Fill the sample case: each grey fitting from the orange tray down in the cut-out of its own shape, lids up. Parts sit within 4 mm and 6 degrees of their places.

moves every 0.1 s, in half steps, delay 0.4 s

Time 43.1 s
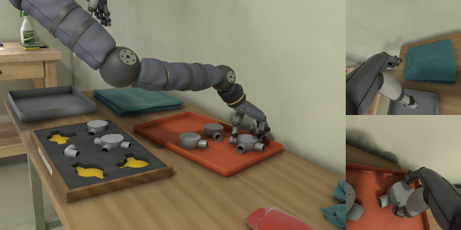C518 R561601498500600500598500522059t515509625i524583626m506583626r490540566l478539559e472540448 L433525575500600500455500411096t515512623i521394624m504394625r487393622l472396602e346491580

R435456495500460500500r500500497
R413470497499450502500t501521497r499500497l500500498
R402482497499448502500
R400486496500446500500r500501497l500500498
R399490498502446501500
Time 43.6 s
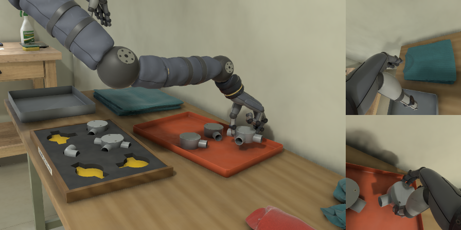C518 R557593498500600500595500531057t515511624i524583625m506583625r491540561l479540555e471539440 L433525575500600500455500411096t515512623i521394624m504394625r487393622l472396602e346491580

R399492498501446503500
R400494496499446502500r499501499l500501499
R400494496499446502500
R400496496501446503500
R400496496501446503500r500501499l500501499
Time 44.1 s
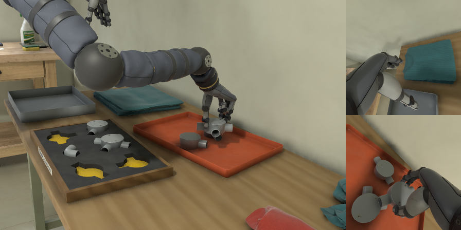C518 R530588497501600500567500574057t515510624i524583625m506582625r491541557l479540552e464533415 L433525575500600500455500411096t515512623i521394624m504394625r487393622l472396602e346491580

R400498496502446501500
R400498496500448500500
R400500496499448502500
R400500496499446502500
R400500496501446503500
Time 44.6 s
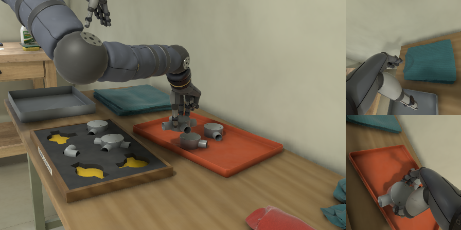C518 R506586496500600499529500596057t515510624i524583625m506582625r490542557l478541551e460528405 L433525575500600500455500411096t515512623i521394624m504394625r487393622l472396602e346491580

R400500496501446503500
R401502494499448502500
R401502494500448500500
R400502496499448502500
R402502497499446502500
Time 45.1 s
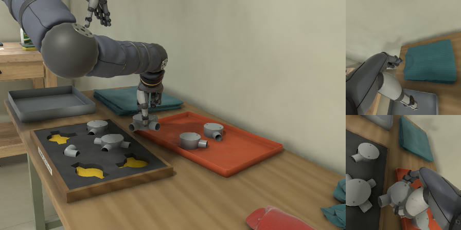C518 R479586495501600500480500598057t515510624i524583625m506582625r490542556l478542551e457524400 L433525575500600500455500411096t515512623i521394624m504394625r487393622l472396602e346491580

R402504497500446500500
R402504497500448500500
R402504497499448502500
R402506497499448502500
R409506496499452502500
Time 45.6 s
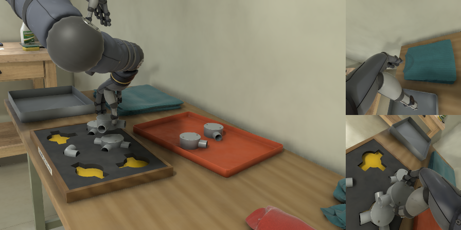C518 R453587494500600500436501577057t515510624i524583625m506582625r490542556l478542551e461521401 L433525575500600500455500411096t515512623i521394624m504394625r487393622l472396602e346491580

R419506497501458503500
R442508498501470503500
R466508499500480500500
R485506500
hold
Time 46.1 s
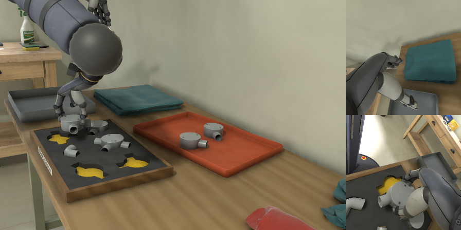C518 R427588493501600499408501538057t515510624i524583625m506582625r490542556l478542551e466526411 L433525575500600500455500411096t515512623i521394624m504394625r487393622l472396602e346491580

hold
hold
hold
R500508500
R499520502
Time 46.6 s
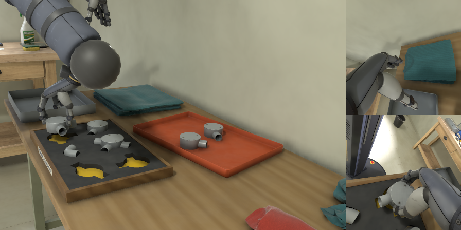C518 R418590493500600500403501523057t515510624i524583625m506582625r490542556l478542551e465533416 L433525575500600500455500411096t515512623i521394624m504394625r487393622l472396602e346491580

R499526502
R499526502
R500522500
R498518499
R498516499
R500514500t502521497r500501500
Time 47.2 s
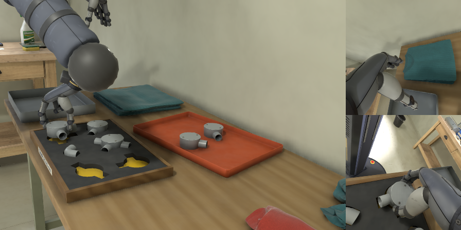C518 R418594493500600500403500523057t515510624i524583625m506582625r490542556l478542551e464534416 L433525575500600500455500411096t515512623i521394624m504394625r487393622l472396602e346491580

hold
R500502500
hold
hold
R500500500t501511499i499495499m500494499
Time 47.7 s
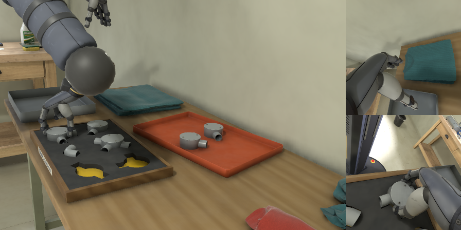C518 R418599493500600500403500523057t515510624i524583625m506582625r490543556l478542551e462536416 L433525575500600500455500411096t515512623i521394624m504394625r487393622l472396602e346491580

R500502500t499500500i500499500m500499500
Rt500499500i500502500m500502500
Rt500498500i500503500m500503500
Rt500497500i500504500m500504500
R500498500t500492500i500507500m500508500r500499502l500499501
R500488500i500507500r500500504l501498505
R504474501500502500500t500495500m500505500r500499504l500499504
R522462505500512500500m500502500r500498507l501498504e512478487
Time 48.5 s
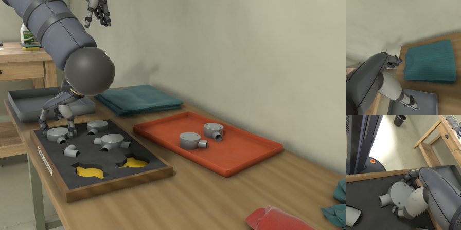C518 R418599493500600500403500523063t515508624i524586625m506585625r490543556l478542551e462536416 L433525575500600500455500411096t515512623i521394624m504394625r487393622l472396602e346491580

R544458509500524500500r500498505l500499504
R569466517500534500500r500499504l501499504
R586478522500540500500r500500502
R596488524500544500500
R597492522500544500500r500500501l500500501e500478483
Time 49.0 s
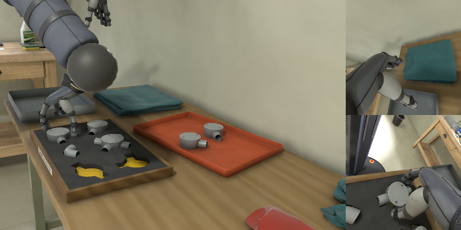C518 R421593494500600500404500529077t515500624i524593625m506592625r490541562l479539556e465532414 L433525575500600500455500411096t515512623i521394624m504394625r487393622l472396602e346492580

R597494522500544500500
R596496524500544500500
R596496524501542498500
R596498524501542498500
R594500523501544498500
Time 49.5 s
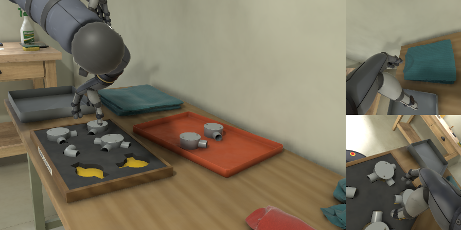C518 R443589499500600499419500559078t515500624i524593625m506593625r490541566l479539559e467524410 L433525575500600500455500411096t515512623i521394624m504394625r487393622l472396602e346491580

R594500523501544498500
R597500522501542498500
R597502522500542500500
R596502524500544500500
R596504524499544497500
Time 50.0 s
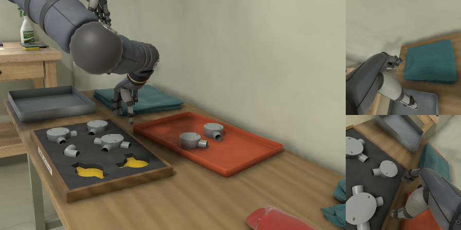C518 R468588505499600500449500586078t515500624i524593625m506593625r490541566l479539559e467524410 L433525575500600500455500411096t515512623i521394624m504394625r487393622l472396602e346491580

R596504524499542497500
R594504523501542498500
R594504523501544498500
R595508521501544498500
R596510524501542498500
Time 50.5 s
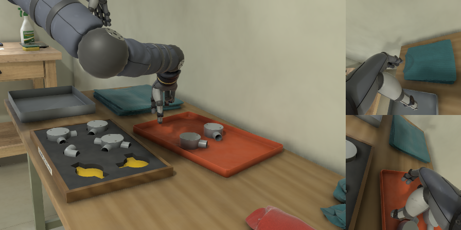C518 R494588511499600500487500599078t515500624i524593625m506593625r490541566l479539559e469527416 L433525575500600500455500411096t515512623i521394624m504394625r487393622l472396602e346491580

R594512523500542500500
R586512522498540499500
R574514519499536497500
R553516513499526497500
R528516505501516498500
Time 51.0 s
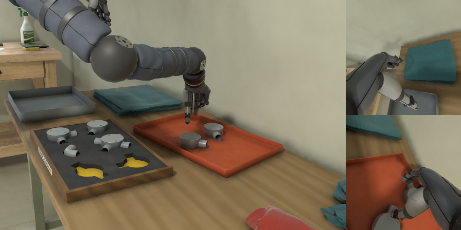C518 R520590517499600500527500596078t515500624i524593625m506593625r490541566l479539559e472532428 L433525575500600500455500411096t515512623i521394624m504394625r487393622l472396602e346491580

R512508503
R502502501
hold
hold
R500508500498502499500
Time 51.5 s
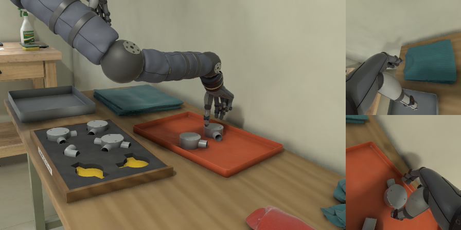C518 R537594521499600500552501585078t515500624i524593625m506593625r490541566l479539559e474536441 L433525575500600500455500411096t515512623i521394624m504394625r487393622l472396602e346491580

R500518500
R500526500
R500524500
R498520499
R500512500
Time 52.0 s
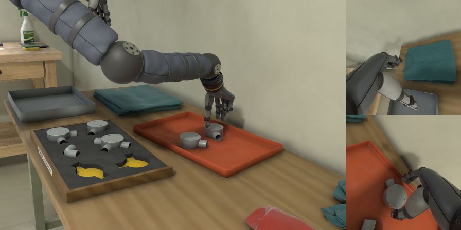C518 R538596521500600499554501584078t515500624i524593625m506593625r490541566l479539559e473536442 L433525575500600500455500411096t515512623i521394624m504394625r487393622l472396602e346491580

R500506500
hold
hold
R498500499t500505500i500495500m500496500
R498502499t500513500i500487500m500488500
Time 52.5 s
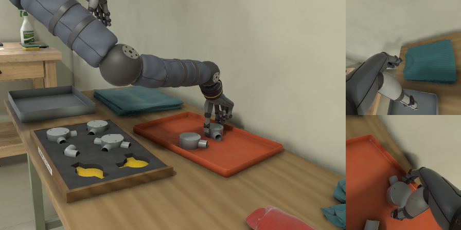C518 R538601521500600499554501584078t515500624i524593625m506593625r490541566l479539559e472538444 L433525575500600500455500411096t515512623i521394624m504394625r487393622l472396602e346491580

Rm500488500
Rt500512500i500489500m500488500
Rt500503500i500499500m500501500
R500496500t500512500i499497500m500498499r500500498l500501498
R500486500t501520498i499493499m500495498r500500497l501500497
R497472497t501520498i499491499m500492498l501501497
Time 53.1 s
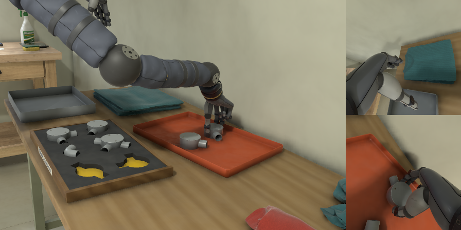C518 R537601521500600499554501584060t515509624i524583625m506583625r490541566l479539559e472538444 L433525575500600500455500411096t515512623i521394624m504394625r487393622l472396602e346491580

R484454485502496501500t501520497i499488499m500489498r500500497l501501497
R467444469503490499500t501520497i499487499m500488498r500500497
R444454447500484500500l500500498
R426468431500480500500m500489498r500500497l500500498
R419480424499478502500
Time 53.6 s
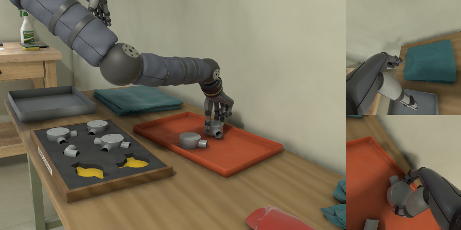C518 R536596520500600500553500585058t515511625i524584625m506584625r490541563l479540556e473536440 L433525575500600500455500411096t515512623i521394624m504394625r487393622l472396602e346491580

R415486422499478502500r500501497l500501498e465466404
R415492422499478502500
R415496422499478502500
R416496421500478500500t502521497r499501498l500501499
R416496419500478500500
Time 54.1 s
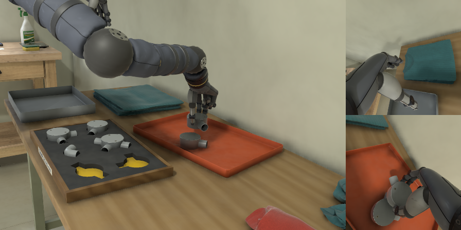C518 R520588505501600500539500592057t515510624i524583625m506583625r490541559l479540553e471528419 L433525575500600500455500411096t515512623i521394624m504394625r487393622l472396602e346491580

R416498419499478502500e413504437
R418500419499478502500e393528450
R417502421499480502500e376546465
R416504421499480502500e369546477
R416506421499478502500e368542490
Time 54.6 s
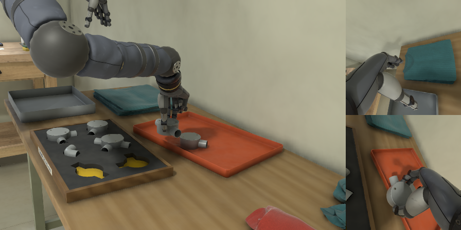C518 R498586484501600500520499598057t515510624i524583625m506583625r490542556l478542551e454523397 L433525575500600500455500411096t515512623i521394624m504394625r487393622l472396602e346491580

R416506421498478499500e370536501
R416508421499478502500e373530511
R416510421499478502500e386512510
R422512427499480502500e406486497
R430512437499482502500e429468489
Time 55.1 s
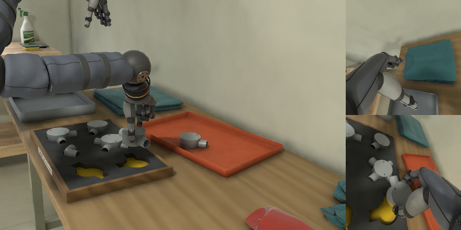C518 R473586461501600500498500600057t516510624i524583625m506583625r490542556l478542551e415534388 L433525575500600500455500411096t515512623i521394624m504394625r487393622l472396602e346491580

R450512454499486502500
R471512471499492502500
R487508488
R497504497
hold
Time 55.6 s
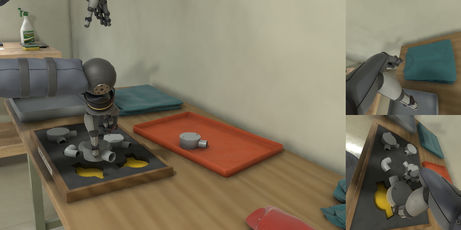C518 R456589445501600500482500598057t516510624i524583625m506583625r490542556l478542551e395533388 L433525575500600500455500411096t515512623i521394624m504394625r487393622l472396602e346492580

hold
R499508502
R499518502500502500500
R500526500
R500528500
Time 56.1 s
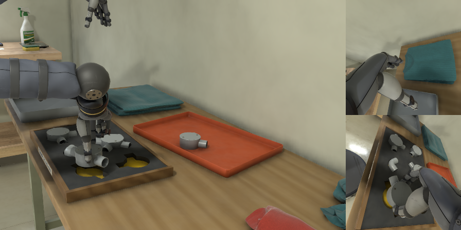C518 R453590442500600500480500598057t516510624i524583625m506583625r490542556l478542551e391530388 L433525575500600500455500411096t515512623i521394624m504394625r487393622l472396602e346491580

R500524500
R500518500
R498516499
R500514500
R500508500
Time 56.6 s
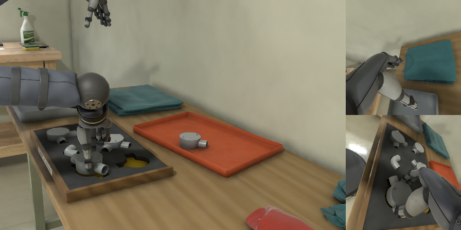C518 R453596442500600500481500598057t516510624i524583625m506583625r490542556l478542551e391533389 L433525575500600500455500411096t515512623i521394624m504394625r487393622l472396602e346491580

hold
hold
R500500500t501516498i499491499m500493499r500501500
Rt500505500i499497500m500498500
Rt500499500i500501500m500501500r500499500
